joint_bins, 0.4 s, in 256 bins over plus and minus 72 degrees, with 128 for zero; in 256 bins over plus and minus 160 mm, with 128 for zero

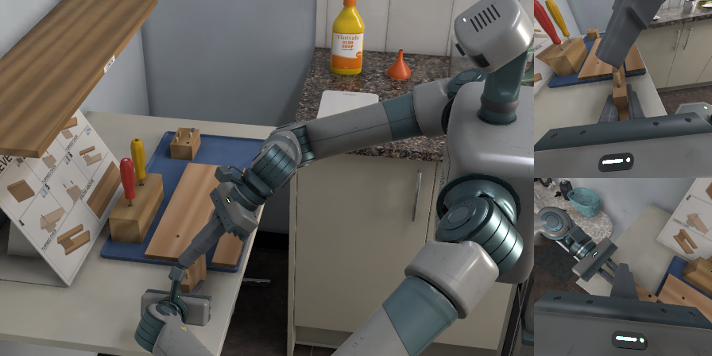R joints 64 6 -68 115 -149 95 56, 607 144 138, 61 36 -70, 51 -86 0, 0. L joints 49 46 -60 93 -59 52 -70, 610 103 31, 4 -91 -42, -100 -4 0, 18. Torso joints 741. Base. Camera 201 1258 1136, 17 -81 -56, -98 -21 0

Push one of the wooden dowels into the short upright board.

126 129 126 127 126 126 128 0 128 128 128 128 128 128 128 0 128 128 128 128
